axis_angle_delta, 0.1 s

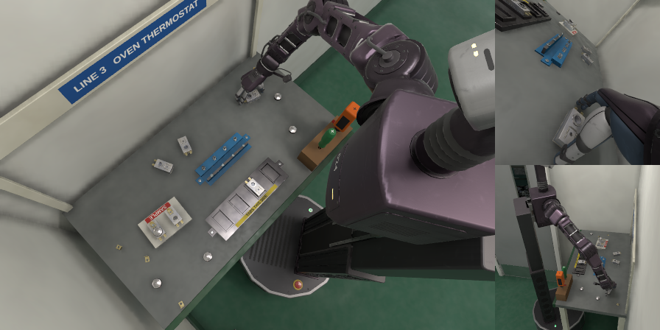R 339 -404 840, 0 0 -100, 73 68 0, 81, tips 13 -8 104, 20 87 105, 5 87 105, -8 34 55, -18 33 50. Base. Camera 275 194 1824, 1 -32 -95, -97 -23 6

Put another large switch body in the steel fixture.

position: 0.0 0.0 0.0; gripper: 7.2; thumb: 0.0 0.7 0.1; index: 0.0 -1.1 0.0; middle: 0.0 -1.1 0.0; ring: 0.0 0.0 -0.1; little: 0.0 0.0 0.0
